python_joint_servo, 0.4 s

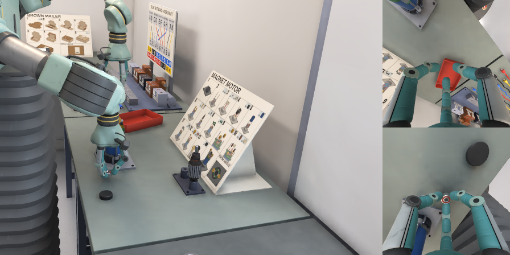R joints 75 37 -106 120 -140 89 61, 378 -148 831, 0 0 -100, -100 -2 0, 18, tips 0 -17 146, 15 8 147, -15 9 146. L joints 117 37 -126 125 -103 74 -130, 403 180 1001, 0 0 -100, -99 14 0, 30, tips 0 23 146, 20 -12 146, -20 -11 146. Torso joints 415. Base. Camera 391 -1198 1378, 19 91 -36, 98 -18 8
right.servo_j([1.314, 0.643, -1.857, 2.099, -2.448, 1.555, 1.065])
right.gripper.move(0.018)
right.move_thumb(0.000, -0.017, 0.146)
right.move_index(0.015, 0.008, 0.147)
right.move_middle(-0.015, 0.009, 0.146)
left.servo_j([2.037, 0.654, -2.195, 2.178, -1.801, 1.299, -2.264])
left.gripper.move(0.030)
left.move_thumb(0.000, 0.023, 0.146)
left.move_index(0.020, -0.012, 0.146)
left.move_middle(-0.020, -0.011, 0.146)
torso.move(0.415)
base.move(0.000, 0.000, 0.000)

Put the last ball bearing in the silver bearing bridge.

right.servo_j([1.318, 0.645, -1.856, 2.102, -2.443, 1.558, 1.064])
right.gripper.move(0.003)
right.move_thumb(0.000, -0.013, 0.144)
right.move_index(0.009, 0.005, 0.144)
right.move_middle(-0.010, 0.006, 0.144)
left.move_thumb(0.000, 0.024, 0.146)
